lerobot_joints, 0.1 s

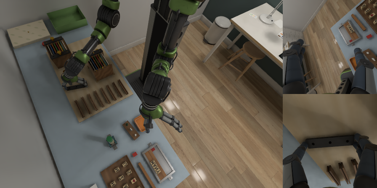R joints -26 18 61 -33 -54 -122, 580 -29 23, -1 0 -100, -95 31 1, 119, tips 0 -68 145, 12 68 146, -12 68 146. L joints 38 0 133 0 -110 91, 336 535 319, -18 68 -71, 67 -45 -59, 126, tips 0 75 145, 12 -74 147, -12 -74 147. Torso joints 751. Base. Camera 521 545 917, -30 -30 -91, -83 55 9
{"right_j1.pos": -26.1, "right_j2.pos": 18.0, "right_j3.pos": 61.3, "right_j4.pos": -33.3, "right_j5.pos": -53.5, "right_j6.pos": -121.9, "right_grip.pos": 94, "right_thumb_x.pos": 0.0, "right_thumb_y.pos": -67.8, "right_thumb_z.pos": 145.0, "right_index_x.pos": 11.5, "right_index_y.pos": 68.5, "right_index_z.pos": 146.4, "right_middle_x.pos": -11.5, "right_middle_y.pos": 68.4, "right_middle_z.pos": 146.2, "left_j1.pos": 38.2, "left_j2.pos": -0.4, "left_j3.pos": 132.8, "left_j4.pos": 0.0, "left_j5.pos": -110.4, "left_j6.pos": 90.8, "left_grip.pos": 100, "left_thumb_x.pos": 0.0, "left_thumb_y.pos": 75.2, "left_thumb_z.pos": 145.4, "left_index_x.pos": 11.5, "left_index_y.pos": -74.1, "left_index_z.pos": 146.5, "left_middle_x.pos": -11.5, "left_middle_y.pos": -74.1, "left_middle_z.pos": 146.5, "t1.pos": 751.1, "forward.pos": 0.0, "left.pos": 0.0, "turn_left.pos": 0.0}

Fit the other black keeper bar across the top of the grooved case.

{"right_j1.pos": -26.2, "right_j2.pos": 15.8, "right_j3.pos": 69.9, "right_j4.pos": -31.6, "right_j5.pos": -58.5, "right_j6.pos": -125.4, "right_grip.pos": 82, "right_thumb_x.pos": 0.0, "right_thumb_y.pos": -53.9, "right_thumb_z.pos": 148.2, "right_index_x.pos": 11.5, "right_index_y.pos": 57.5, "right_index_z.pos": 149.3, "right_middle_x.pos": -11.5, "right_middle_y.pos": 57.0, "right_middle_z.pos": 149.0, "left_j1.pos": 38.3, "left_j2.pos": -0.4, "left_j3.pos": 133.0, "left_j4.pos": 0.1, "left_j5.pos": -110.5, "left_j6.pos": 90.7, "left_grip.pos": 100, "left_thumb_x.pos": 0.0, "left_thumb_y.pos": 75.2, "left_thumb_z.pos": 145.4, "left_index_x.pos": 11.5, "left_index_y.pos": -74.1, "left_index_z.pos": 146.5, "left_middle_x.pos": -11.5, "left_middle_y.pos": -74.1, "left_middle_z.pos": 146.5, "t1.pos": 751.1, "forward.pos": 0.0, "left.pos": -0.1, "turn_left.pos": 0.0}
